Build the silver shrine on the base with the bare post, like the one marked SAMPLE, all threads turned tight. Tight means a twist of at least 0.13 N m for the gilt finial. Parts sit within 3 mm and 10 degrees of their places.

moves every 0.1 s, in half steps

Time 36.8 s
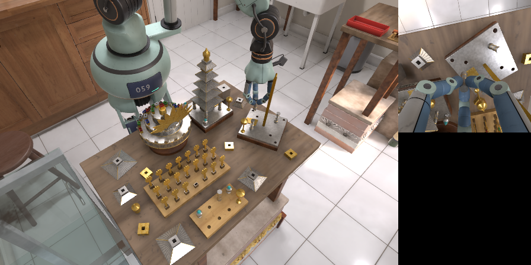C550 R546639404503600491499492400005t500488646i509505646m491505646e488514431

R525530500
R509514498
hold
hold
hold
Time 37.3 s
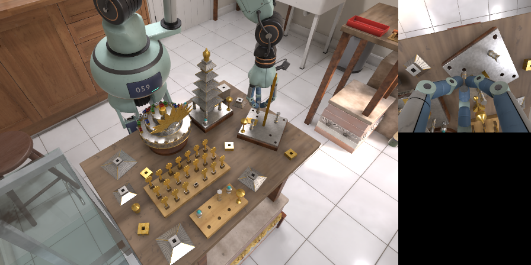C550 R549643404503600491499491400005t500488646i509505646m491505646e492517430

R501508496502502501500
R501518496
R501518498
R501512498
R501510498
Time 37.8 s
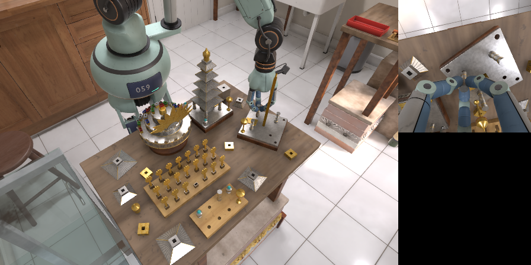C550 R549647403503600492498492400005t500488646i509505646m491505646e493520429

R500510500i491494495m510494494
R500508500
hold
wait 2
Rt500504498i495497497m505497497
Rt500501500i499500500m501500500
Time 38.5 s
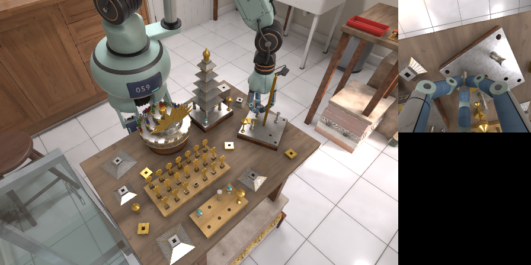C550 R549648403503600492498492400006t500488646i509505646m490505646e494521429

Rt500498500i502501500m498501500
Rt500496500i504502500m496502500
Rt500491500i508505500m492504500
Rm493504500
Rt500496500
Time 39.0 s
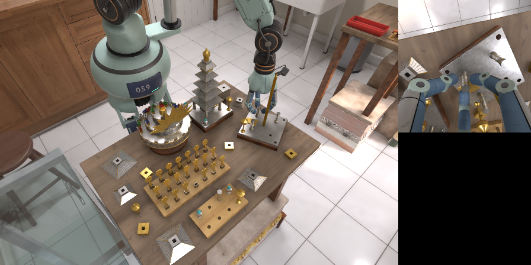C550 R549648403503600492498492400022t500480646i516509646m484509646e494521429

hold
hold
hold
R497478503t500495500i504503500m496503500
R488456505t500495501
R466450503499498498500
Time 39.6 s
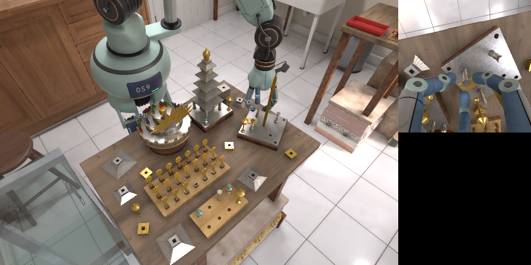C550 R548644404503600492498492400032t500475646i521512647m479512646e491517430

R444456493497496495500i502501500m498501500
R432466474497494495500
R431474455497496495500
R438482430499496496500
R447486411501498496500
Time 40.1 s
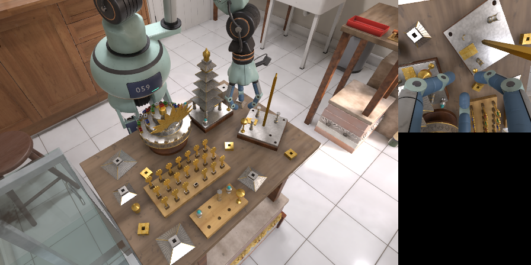C550 R532635394509599490502490401036t500474647i522513647m478513646e477507429

R459488398502500499500
R472492395504500501500
R483496392503500503500
R489498392503502505500
R494500391503502505500
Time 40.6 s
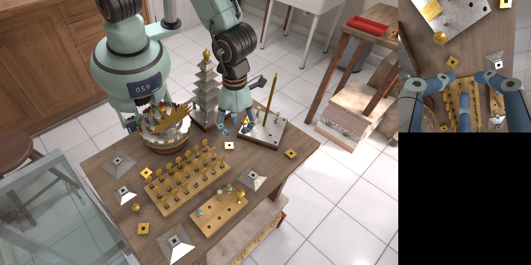C550 R524633366508599494502494400036t500474647i522513647m478513646e474513416

R498502392505502505500
R501502388505504505500
R503504389503504505500
R504508391503504505500
R506512400503504505500
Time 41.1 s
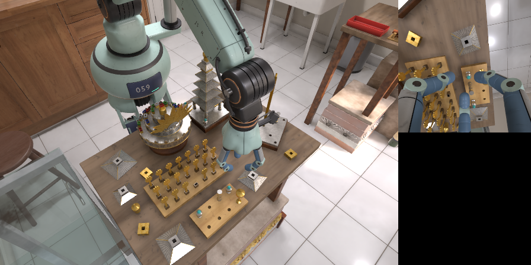C550 R524633339504600499499499400036t500474647i522513647m478513646e477532399

R504520422503502505500
R503526451
R502516478
R502504492
hold
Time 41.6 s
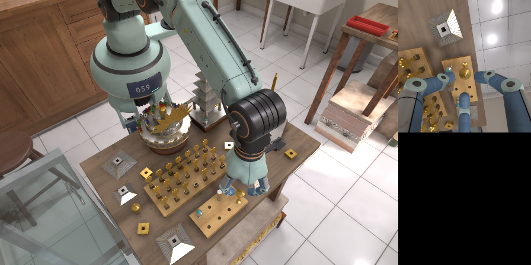C550 R525638324501600501498501400036t500474647i522513647m478513646e479546392

hold
R502520501
R502538501
R500542500
R500534500
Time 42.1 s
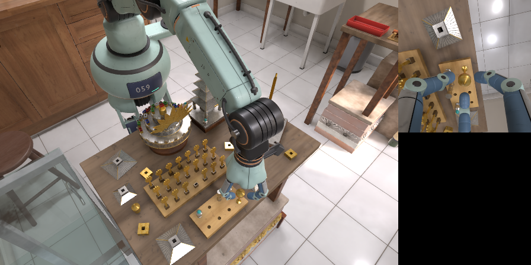C550 R525644324501600501498501400036t500474647i522513647m478513646e480550391

R500522500
hold
hold
hold
Rt500506500i496498500m504498500
hold
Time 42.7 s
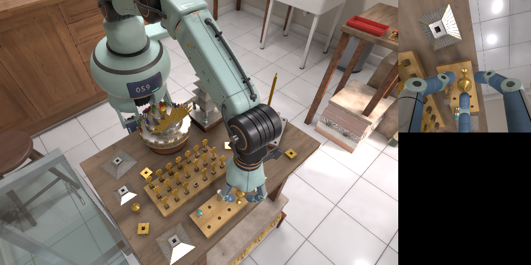C550 R525647324501600500498500400034t500475647i522513647m478512646e480551390

Rt500506500i496497500m504498500
R500500500499502502500t500506500i495497500m504498500
Rt500506500m504498500
R500500500500500500500t500506500i495498500m504498500
Rt500502499i498499499m501499499
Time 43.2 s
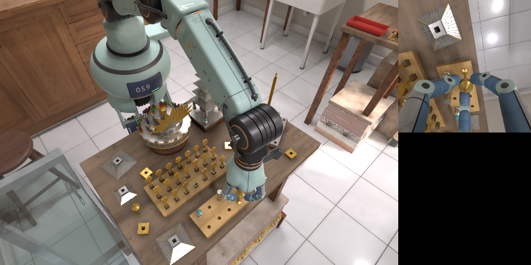C550 R525647324500600500497500400020t500484647i517509647m483510647e480551390

Rt500504497i494496497m505497497
Rt500507496i490494495m509494495
Rt500509496i489493494m511493495
R500496500m511494495
R500484500
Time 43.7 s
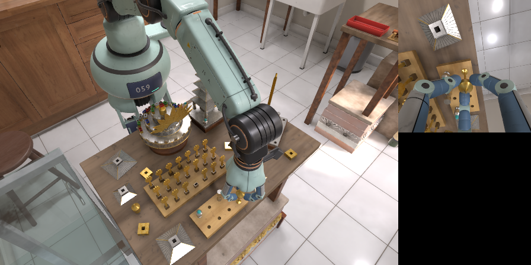C550 R525647324500600500498500400018t500485646i515509646m484509646e480551390

R501468504
R501456519
R502450538501500498500
R503452565
R506458588501500498500
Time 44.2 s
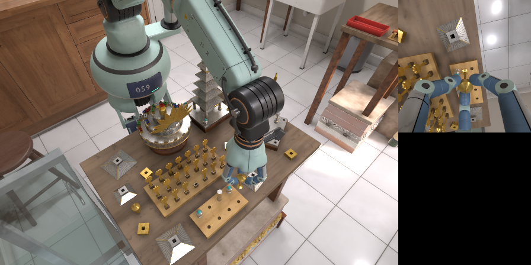C550 R526635332502600500497500400018t500485646i515509646m484509646e479537397

R505464597501500498500
R504466600501500498500
R502470602501500498500
R501474604
R502478602502498499500
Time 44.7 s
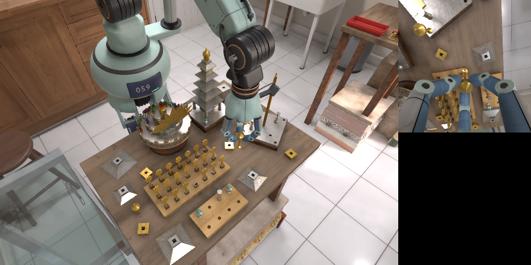C550 R526627360504600499497499400018t500485646i515509646m484509646e475516413

R502484602
R504490600
R510496602
R521504601
R530512597
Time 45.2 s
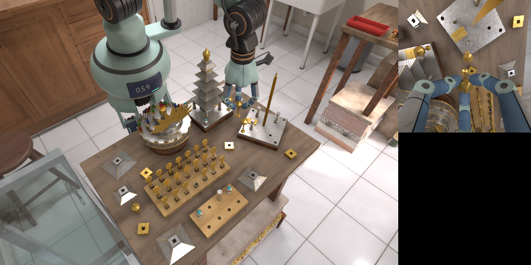C550 R528625385504600500498500400018t500485646i515509646m484509646e473506427

R540522589501500502500
R550530584501502504500
R557540573
R561544558501500502500
R549544534501500502500
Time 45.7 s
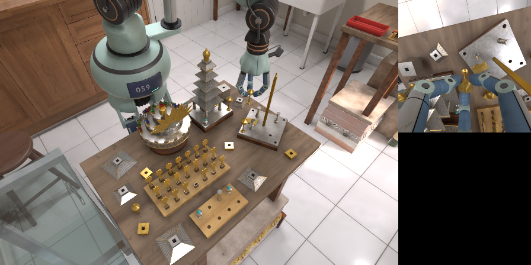C550 R543634409501600500497500400018t500485646i515509646m484509646e485510432

R532540513
R514524502
R504508499
hold
R500500500
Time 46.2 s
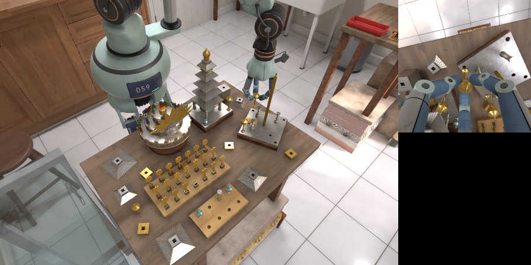C550 R547639411500600500497500400018t500485646i515509646m484509646e490515432

R500502500
R500510500
R499518502500502500500
R499520502
R500516500
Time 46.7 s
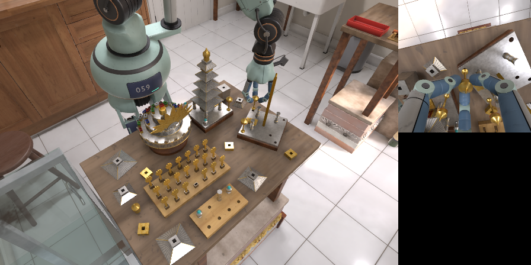C550 R547643411500600500496500400018t500485646i515509646m484509646e491517431

R500512500
R500510500
R498508499
hold
R500500500
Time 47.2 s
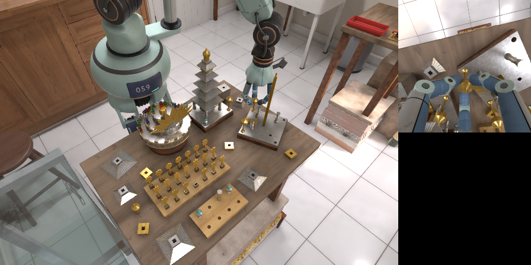C550 R547645411500600500496500400018t500485646i515509646m484509646e492518431

hold
Rt500506497i492496496m508495496
Rt500502499i497499499m503498499
Rt500499500i501500500m499501500
Rt500497500i503501500m497502500
Rt500495500i504502500m496503500
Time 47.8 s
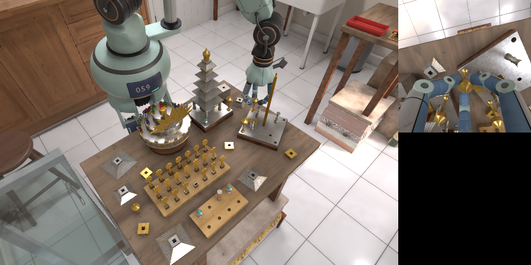C550 R547645411500600500496500400021t500483647i517509647m482510646e492518431

Rt500489500i507505500m493504500
Rt500492500i505503500m496502500
hold
hold
hold
R500480500t500505500i496498500m504498500
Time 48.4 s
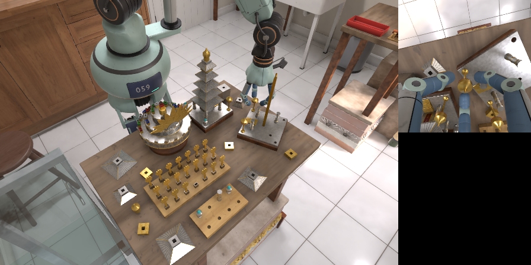C550 R547645411500600500496500400036t500474647i523513646m477513646e492518431

R498460499
R483454495501500498500
R466458489499502498500t500503499i496498499m503498499
R444470469497506495500t500501500i499500500m499500500
R431480447498506493500m501500500
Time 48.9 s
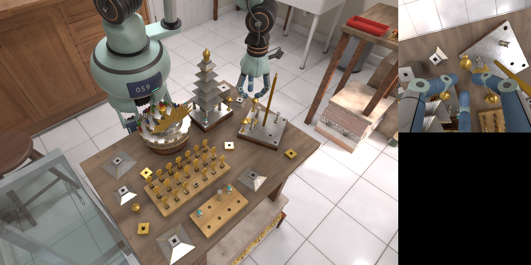C550 R542635409502600499495499400026t500479646i518510646m482511646e483509432

R430488430497508495500m500500501
R437492419497508495500
R447494411499510498500
R456496408500510500500
R465498404500510500500
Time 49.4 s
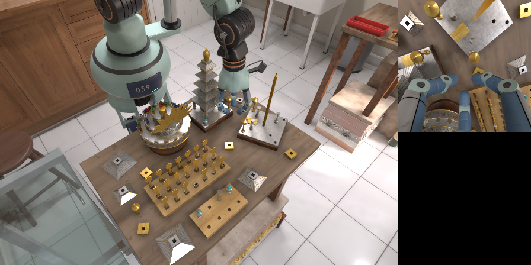C550 R524632385507600498486499401026t500479647i518511646m481511647e473507424

R470500401500510500500
R477500401501512502500
R479502399501512502500
R482506396501512504500
R483508398501512504500
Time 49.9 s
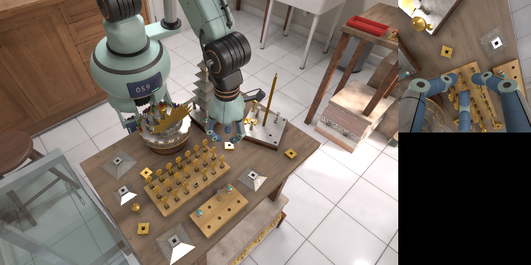C550 R517632357505600499476500403026t500479647i518511646m481511647e472516411

R485514401501512504500
R485518401501512504500
R484526403499512504500
R482534410499512504500
R488538437499510502500
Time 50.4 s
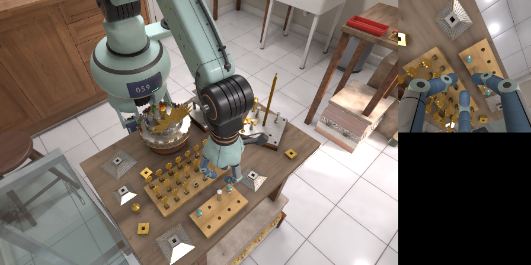C550 R513637333501600500466501406026t500479647i518511646m481511647e473533395

R493538463
R496524482
hold
hold
hold
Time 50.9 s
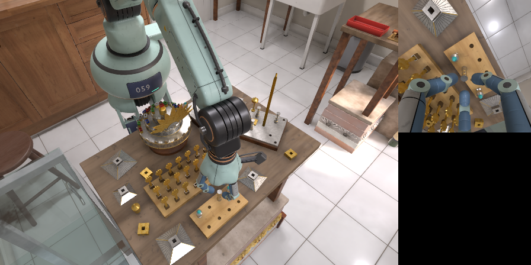C550 R512644326501600500463501407026t500479647i518511646m481511647e473540392

R501514502499502502500
R501530502
R502534501500500500500
R500528500
R498516499
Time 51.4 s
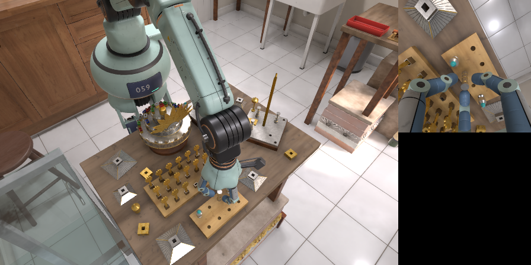C550 R512650326500600500462500407026t500479647i518511646m481511647e474543390

hold
R500500500
hold
Rt500505500i496497500m505497500
hold
Rt500505500m505497500
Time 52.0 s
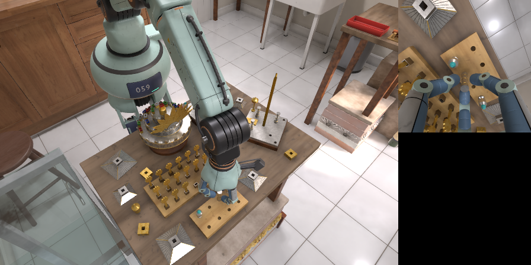C550 R512651326500600500462500407018t500484647i515509647m485509647e474543390

Rt500505500i496498500m505497500
Rt500505500i496498500m505497500
Rt500505500i496498500m505497500
Rt500505500i496497500m505497499
Rt500501500i498499500m501499499
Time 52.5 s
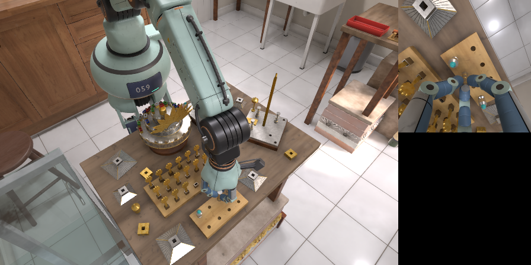C550 R512651326500600500462500407007t500489647i511507647m490506648e474543390

Rt500503498i496497498m506497497
Rt500507496i492495495m510494494
R500498500t500508496i490495494m511494494
R500484500t500506497i492496495m508495495
R501468502
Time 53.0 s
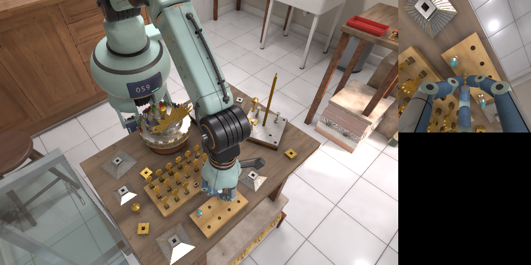C550 R512648326500600500462500407006t500490647i511506646m491505647e474543391

R505456512
R510450525501500502500
R525450548503500503500
R540462568503500503500
R554476578505500503500
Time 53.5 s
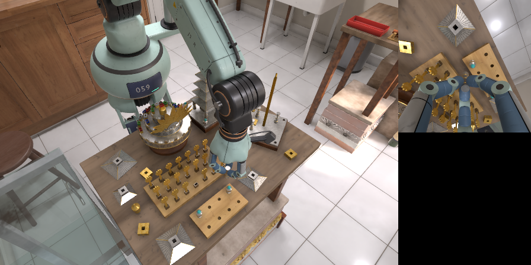C550 R518637338499600502462501407006t500490647i511506646m491505647e476532398

R564488579
R567498576504500501500t500507496i491496495m509495495
R570500572504500501500
R572502571504500499500
R573506569504500499500t500506497
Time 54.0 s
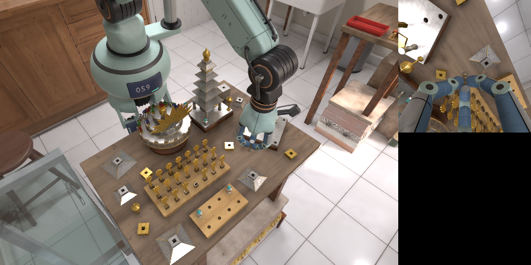C550 R537636359498600505462504408006t500490646i510506646m491505647e484529407

R575508569504500499500
R573510567504500499500
R569514566504500499500
R562518564
R542524552502500501500
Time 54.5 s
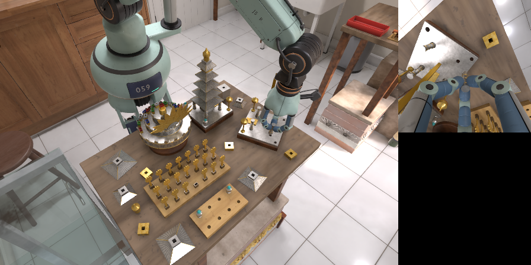C550 R556640377497600508462506408006t500490646i510506646m491505647e495533414

R521528537
R508518517
hold
hold
hold
hold
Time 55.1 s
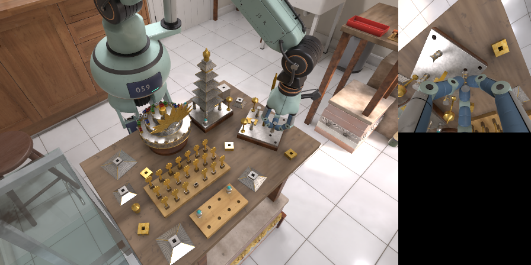C550 R557643380497600508462507408006t500490646i510506646m491505647e497535415

R498510499501502498500
R498518499
R498518501
R499514502
R500512500
